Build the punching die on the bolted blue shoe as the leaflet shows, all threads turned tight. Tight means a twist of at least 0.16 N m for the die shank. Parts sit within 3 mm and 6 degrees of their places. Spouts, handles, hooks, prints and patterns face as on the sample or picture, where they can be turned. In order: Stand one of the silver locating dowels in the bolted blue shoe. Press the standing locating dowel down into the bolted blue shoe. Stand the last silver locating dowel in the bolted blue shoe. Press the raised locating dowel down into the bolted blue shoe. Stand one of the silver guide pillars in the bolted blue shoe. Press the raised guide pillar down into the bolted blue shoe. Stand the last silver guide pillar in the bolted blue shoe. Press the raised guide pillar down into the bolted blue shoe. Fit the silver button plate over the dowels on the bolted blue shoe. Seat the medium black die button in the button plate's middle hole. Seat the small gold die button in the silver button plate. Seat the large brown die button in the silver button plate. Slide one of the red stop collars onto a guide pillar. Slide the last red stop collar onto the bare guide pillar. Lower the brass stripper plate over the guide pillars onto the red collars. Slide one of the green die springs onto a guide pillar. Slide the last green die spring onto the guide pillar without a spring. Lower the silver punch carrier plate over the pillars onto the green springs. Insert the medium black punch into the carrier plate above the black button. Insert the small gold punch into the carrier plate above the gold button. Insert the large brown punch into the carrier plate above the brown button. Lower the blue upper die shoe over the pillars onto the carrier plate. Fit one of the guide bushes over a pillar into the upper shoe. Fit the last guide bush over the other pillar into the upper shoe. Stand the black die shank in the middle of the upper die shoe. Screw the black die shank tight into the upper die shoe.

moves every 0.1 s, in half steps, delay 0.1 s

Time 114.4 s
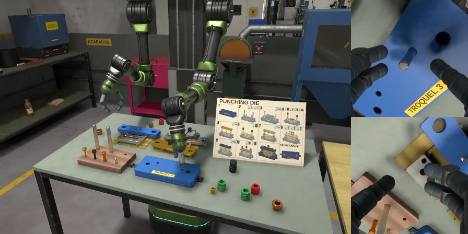C524 R417619559500600500584500555033t500474646i512524646m488524646e450603643 L503645478503597525519524405048t500533646i512468647m488468646e533586560

L501476504497500499500
L500464511494500500500
L499458522485500501500
L500462534478500504500
L500474547470500505500
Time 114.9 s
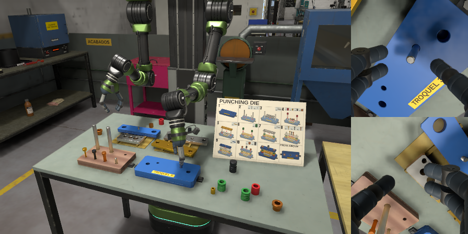C524 R417619559500600500584500555033t500474646i512524646m488524646e450603643 L502640480503598520519519404049t500533646i512468647m488468646e533588563

L499486549468500505500
L499494543472500504500
L500498530480500503500
L499500515
hold
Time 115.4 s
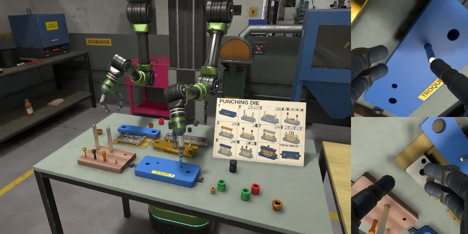C524 R417619559500600500584500555033t500474646i512524646m488524646e450603643 L502638487500600501518501402049t500533646i512468647m488468646e539596578

hold
hold
hold
hold
hold
L501504504499500498500
